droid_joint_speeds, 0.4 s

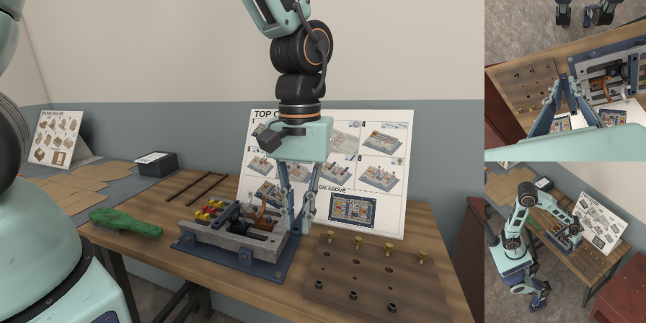R joints 12 20 -7 125 3 35 -36, 392 -119 104, 0 0 -100, -26 97 0, 17. Torso joints 383. Base. Camera 53 -311 360, 68 64 -34, 67 -74 -6

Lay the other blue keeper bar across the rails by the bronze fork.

[-0.23, 0.02, 0.06, 0.13, -0.02, -0.15, 0.30, 0.95, 0.000, 0.000, 0.000, 0.000]
